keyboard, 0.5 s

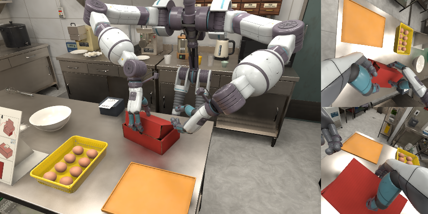R -93 540 833, 25 95 19, -38 28 -88, 77, tips 21 9 153, 30 108 155, 6 105 154. L 60 457 743, -52 22 83, 27 -87 40, 25, tips 21 -35 154, 30 -81 155, 5 -81 154. Base. Camera 1464, -1 49 87, 100 2 0

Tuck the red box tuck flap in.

R> k3 e1 j2 x16 thumb -1 3 0 index 0 -1 0 middle 0 -1 0 L> x1
